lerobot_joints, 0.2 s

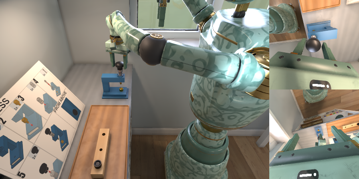R joints 143 28 -91 105 -88 122 -142, 341 -87 407, 0 0 -100, 0 100 0, 110. L joints 104 -9 -91 54 134 -114 -7, 526 -74 186, -1 2 -100, 95 -31 -1, 56. Torso joints 318. Base. Camera 397 641 589, 5 -79 -61, -100 -7 1
{"right_j1.pos": 143.1, "right_j2.pos": 27.7, "right_j3.pos": -90.8, "right_j4.pos": 105.0, "right_j5.pos": -87.7, "right_j6.pos": 122.0, "right_j7.pos": -141.7, "right_grip.pos": 100, "left_j1.pos": 104.2, "left_j2.pos": -8.8, "left_j3.pos": -91.0, "left_j4.pos": 54.3, "left_j5.pos": 133.8, "left_j6.pos": -114.3, "left_j7.pos": -7.0, "left_grip.pos": 51, "t1.pos": 318.2, "forward.pos": 0.0, "left.pos": 0.0, "turn_left.pos": 0.0}

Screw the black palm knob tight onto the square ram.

{"right_j1.pos": 143.1, "right_j2.pos": 27.8, "right_j3.pos": -90.9, "right_j4.pos": 105.0, "right_j5.pos": -87.7, "right_j6.pos": 122.0, "right_j7.pos": -141.7, "right_grip.pos": 100, "left_j1.pos": 106.7, "left_j2.pos": -9.1, "left_j3.pos": -95.7, "left_j4.pos": 53.9, "left_j5.pos": 137.0, "left_j6.pos": -110.5, "left_j7.pos": 17.4, "left_grip.pos": 51, "t1.pos": 318.2, "forward.pos": 0.0, "left.pos": 0.1, "turn_left.pos": 0.0}
